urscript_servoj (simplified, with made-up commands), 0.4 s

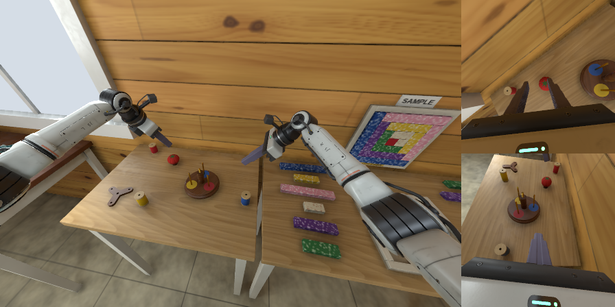R joints 66 4 -45 46 -104 78 -59, 622 46 119, 5 64 -76, 100 -8 0, 0. L joints 66 53 -54 72 -112 72 -15, 655 413 147, 48 -6 -87, -43 -89 -18, 50. Torso joints 370. Base. Camera 153 16 549, 75 15 -64, 19 -98 0
right: servoj([1.1479, 0.0637, -0.7777, 0.8030, -1.8179, 1.3594, -1.0236])
right: rq_move(255)
left: servoj([1.1531, 0.9219, -0.9460, 1.2636, -1.9529, 1.2524, -0.2598])
left: rq_move(156)
set_torso([0.370])
set_base([0.000, 0.000, 0.0000])

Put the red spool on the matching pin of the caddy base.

right: servoj([1.1478, 0.0633, -0.7775, 0.8020, -1.8177, 1.3590, -1.0243])
left: servoj([1.0741, 0.9427, -0.9114, 1.1989, -2.0420, 1.0628, -0.0294])
left: rq_move(148)
